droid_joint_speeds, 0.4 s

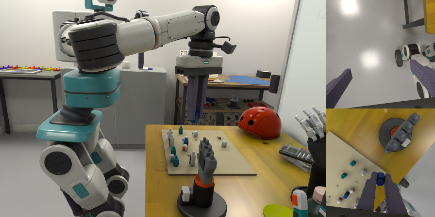R joints 86 71 -72 112 -85 103 -78, 401 -345 224, 0 1 -100, -87 -50 0, 17. L joints 107 102 -74 139 -66 113 -138, 220 380 275, 0 0 -100, 0 -100 0, 128. Torso joints 331. Base. Camera 265 -973 432, 7 95 -29, 100 -5 5

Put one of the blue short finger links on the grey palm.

[-0.04, 0.31, 0.08, -0.60, -0.13, 0.04, -0.06, 1.00, 0.00, 0.00, 0.00, 0.00, 0.00, 0.00, 0.00, 0.00, 0.000, 0.000, 0.000, 0.000]
